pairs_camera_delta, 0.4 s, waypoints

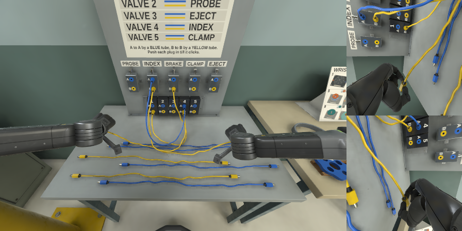R 309 120 588, 66 43 62, -25 -65 72, 3, tips 18 34 105, 18 59 107, 7 45 62, -11 43 55, -22 42 50. L -327 71 575, -64 39 66, -34 63 -70, 3, tips 18 -34 106, 18 -58 108, 7 -45 62, -11 -43 55, -22 -42 50. Base. Head 0 38. Camera 562, 0 -75 -66

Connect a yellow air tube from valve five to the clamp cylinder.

R: position x=-23 y=-54 z=+2 rotation rx=+0.7 ry=-13.6 rz=-8.0 grip=-3 thumb thumb_x=+1 thumb_y=+20 thumb_z=-11 index index_x=+4 index_y=-20 index_z=-13 middle middle_x=+0 middle_y=+0 middle_z=+0 ring ring_x=+0 ring_y=+0 ring_z=+0 little little_x=+1 little_y=+0 little_z=+1 | L: position x=+79 y=-60 z=-21 rotation rx=+0.3 ry=+13.5 rz=+8.0 grip=-3 thumb thumb_x=+1 thumb_y=-13 thumb_z=-7 index index_x=+3 index_y=+13 index_z=-7 middle middle_x=+0 middle_y=+0 middle_z=+0 ring ring_x=+0 ring_y=+0 ring_z=+0 little little_x=+1 little_y=+0 little_z=+1 | base forward=+0 left=+0 turn_left=+0.0
